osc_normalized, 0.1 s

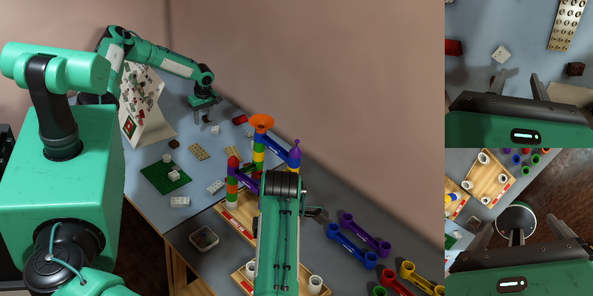R 484 -129 369, 0 0 -100, 0 -100 0, 110. L 377 769 67, 0 -1 -100, -89 -46 0, 48. Base. Camera 308 -762 1234, 7 75 -65, 100 -8 2

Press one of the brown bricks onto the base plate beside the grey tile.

[0.000, 0.000, 0.000, 0.000, 0.000, 0.000, -1.00, 0.032, 0.118, -0.001, 0.000, -0.002, -0.012, 0.12, 0.000, 0.000, 0.000]
